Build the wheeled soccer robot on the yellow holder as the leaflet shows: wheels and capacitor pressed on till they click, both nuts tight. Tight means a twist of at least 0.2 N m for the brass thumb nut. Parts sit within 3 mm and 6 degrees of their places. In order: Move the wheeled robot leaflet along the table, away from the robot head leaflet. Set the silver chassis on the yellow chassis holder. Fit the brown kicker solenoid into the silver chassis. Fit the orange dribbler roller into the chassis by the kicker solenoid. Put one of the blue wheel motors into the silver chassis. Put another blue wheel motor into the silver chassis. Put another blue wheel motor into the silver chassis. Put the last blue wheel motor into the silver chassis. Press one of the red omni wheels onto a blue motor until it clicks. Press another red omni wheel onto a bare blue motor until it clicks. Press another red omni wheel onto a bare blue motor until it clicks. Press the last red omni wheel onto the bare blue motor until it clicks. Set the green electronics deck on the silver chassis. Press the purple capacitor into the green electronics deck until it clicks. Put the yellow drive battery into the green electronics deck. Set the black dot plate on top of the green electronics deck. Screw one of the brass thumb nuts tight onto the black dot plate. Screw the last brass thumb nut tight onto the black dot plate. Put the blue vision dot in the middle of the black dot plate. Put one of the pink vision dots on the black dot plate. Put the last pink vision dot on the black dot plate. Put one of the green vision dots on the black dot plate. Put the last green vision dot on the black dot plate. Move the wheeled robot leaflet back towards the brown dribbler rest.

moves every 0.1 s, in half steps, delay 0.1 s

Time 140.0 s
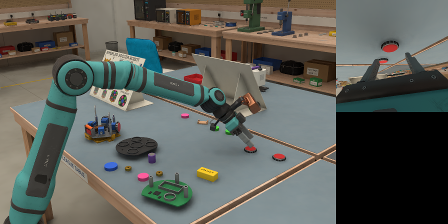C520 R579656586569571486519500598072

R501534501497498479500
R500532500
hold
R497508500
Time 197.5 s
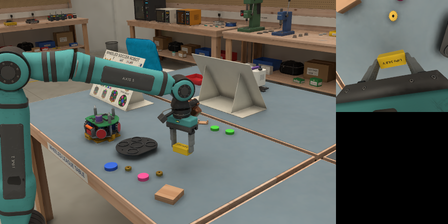C520 R506646560500600499425501566069

R378462616503508500500
R378462616503508500500
R380460617503508500500
R380462617501508501500
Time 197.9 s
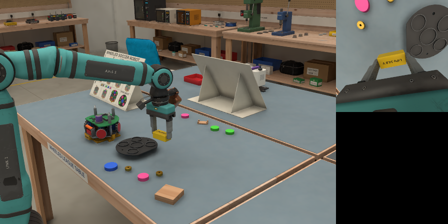C520 R487640579501600499428501569069

R378462616501508501500
R378462616501508501500
R378462616501508501500
R378462616501508501500
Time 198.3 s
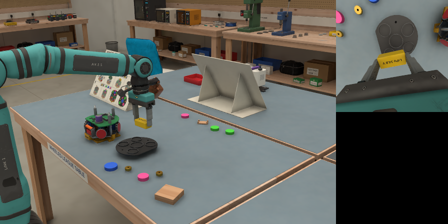C520 R468634598501600499431501572069

R378462616501508501500
R378462616501508501500
R380462615501508501500
R384464613501508501500
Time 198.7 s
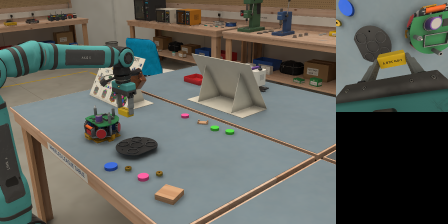C520 R449629618501600499434501575069

R393474603
R407490590501506501500
R427516569
R448536550
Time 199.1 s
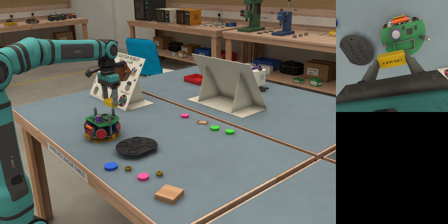C520 R431624635501600499437501578069

R469546528
R482548513500502500500
R493544504
R497536500
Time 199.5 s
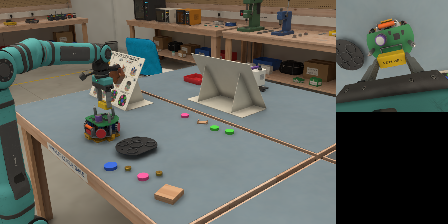C520 R425631642500600499438501579069

R500530497
R500522497
R500512497
hold
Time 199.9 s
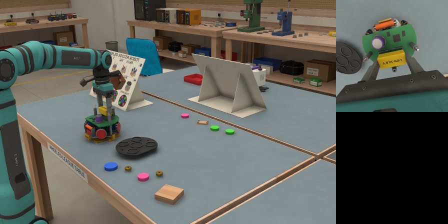C520 R424637642500600499439501579069

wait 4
R499498496
R500498494
hold
hold
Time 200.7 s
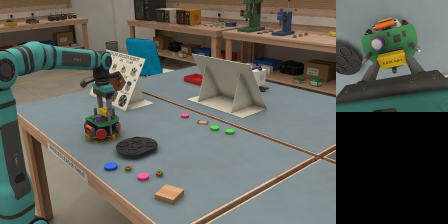C520 R424638642500600499439501579069

hold
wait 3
R500498497503500500500
R500500497
R500502497
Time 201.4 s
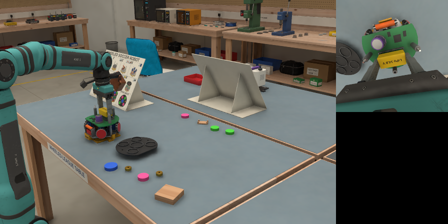C520 R425638642500600500439500579069

R500506497501500501500
R499510499
R499512499
R499512499
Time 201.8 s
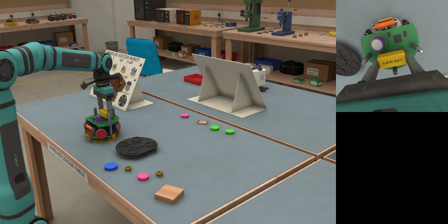C520 R425640642500600500439500579069

R500512497
R500512497
hold
hold
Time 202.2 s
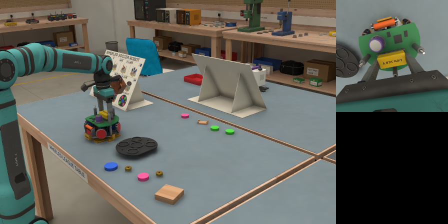C520 R425642642500600501439499579069

hold
R499502499500500500510
R499502499500500500508
hold
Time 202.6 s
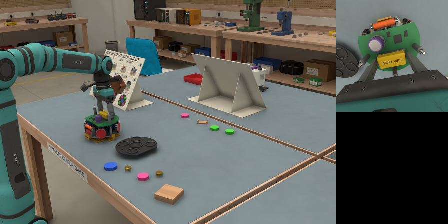C520 R425642642500600500439500579079

hold
R499486496501498499500
R500462497501496499500
R506430489500484500500
